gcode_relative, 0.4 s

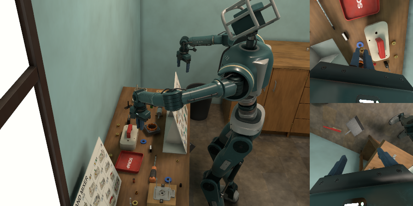R 498 -459 131, -1 -1 -100, -83 55 1, 92. L 500 298 132, 0 -1 -100, 97 -25 0, 12. Base. Camera -96 1600 1275, 30 -77 -56, -93 -38 2

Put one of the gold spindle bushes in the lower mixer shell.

T2 G91 G1 X0.0 Y0.0 Z0.0 A0.0 B0.0 C0.0 S0.0
M100 (base) 20.4 -50.7 -8.1
